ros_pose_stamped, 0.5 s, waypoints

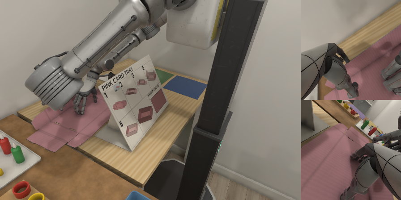R 481 189 17, 0 2 -100, -8 100 2, 104, tips 9 -9 133, 25 112 135, 7 116 136, -11 113 131. L 546 327 61, -19 -2 -98, -98 -9 19, 38, tips 13 -13 128, 16 -89 128, 7 -47 79, -11 -44 71. Base. Camera -196 785 630, 40 -74 -54, -86 -51 7
right_pose: {position: {x: 0.4808, y: 0.1885, z: 0.0170}, orientation: {x: -0.041, y: 0.999, z: 0.012, w: 0.001}}
right_gripper: {position: 0.1037}
right_thumb: {thumb_x: 0.0090, thumb_y: -0.0089, thumb_z: 0.1327}
right_index: {index_x: 0.0249, index_y: 0.1123, index_z: 0.1349}
right_middle: {middle_x: 0.0068, middle_y: 0.1159, middle_z: 0.1358}
right_ring: {ring_x: -0.0114, ring_y: 0.1132, ring_z: 0.1313}
left_pose: {position: {x: 0.5456, y: 0.3273, z: 0.0608}, orientation: {x: 0.735, y: -0.672, z: -0.065, w: 0.072}}
left_gripper: {position: 0.0383}
left_thumb: {thumb_x: 0.0130, thumb_y: -0.0135, thumb_z: 0.1284}
left_index: {index_x: 0.0164, index_y: -0.0888, index_z: 0.1281}
left_middle: {middle_x: 0.0067, middle_y: -0.0472, middle_z: 0.0794}
left_ring: {ring_x: -0.0111, ring_y: -0.0435, ring_z: 0.0708}
base: {forward: 0.0000, left: 0.0000, turn_left: 0.000}

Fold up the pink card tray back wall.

right_pose: {position: {x: 0.4820, y: 0.1869, z: 0.0123}, orientation: {x: -0.038, y: 0.999, z: -0.001, w: -0.001}}
right_gripper: {position: 0.1036}
right_thumb: {thumb_x: 0.0090, thumb_y: -0.0098, thumb_z: 0.1337}
right_index: {index_x: 0.0249, index_y: 0.1122, index_z: 0.1349}
right_middle: {middle_x: 0.0036, middle_y: 0.1111, middle_z: 0.1366}
right_ring: {ring_x: -0.0114, ring_y: 0.1130, ring_z: 0.1314}
left_pose: {position: {x: 0.5175, y: 0.3243, z: 0.0620}, orientation: {x: 0.736, y: -0.673, z: -0.048, w: 0.054}}
left_gripper: {position: 0.0309}
left_thumb: {thumb_x: 0.0120, thumb_y: -0.0105, thumb_z: 0.1304}
left_index: {index_x: 0.0169, index_y: -0.0862, index_z: 0.1337}
left_middle: {middle_x: 0.0067, middle_y: -0.0472, middle_z: 0.0801}
left_ring: {ring_x: -0.0111, ring_y: -0.0436, ring_z: 0.0707}
